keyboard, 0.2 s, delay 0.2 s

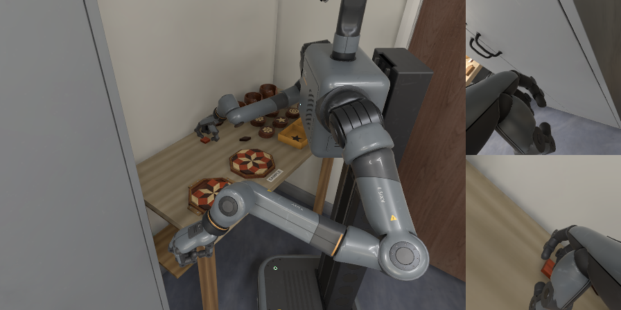R -119 817 1232, 0 100 -1, -83 0 56, 22, tips 17 19 108, 26 73 109, 6 44 75, -13 40 67. L -107 697 510, 0 100 -1, 99 1 17, 13, tips 17 -26 108, 26 -67 109, 6 -44 74, -13 -40 67. Base. Camera 868, -1 59 80, 100 1 0

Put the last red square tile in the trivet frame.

R> a3 f5 w25 e7
